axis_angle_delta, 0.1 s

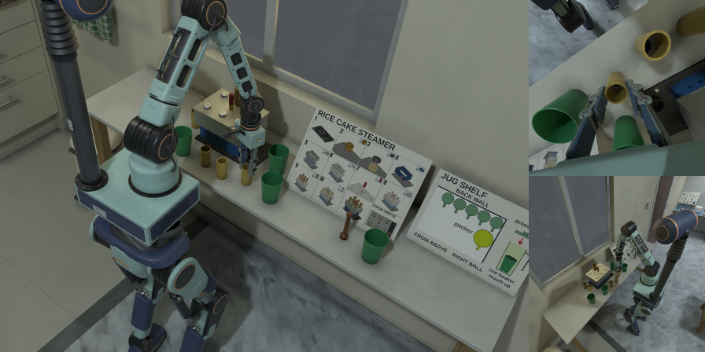R 392 -73 73, 0 0 -100, 34 94 0, 37. Base. Camera -737 -800 1308, 63 37 -69, 55 -83 6

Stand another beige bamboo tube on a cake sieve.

position: 0.0 0.0 0.6; rotation: 0.63 -0.76 -0.17 0.1; gripper: 2.8
base: 0.0 0.0 0.0
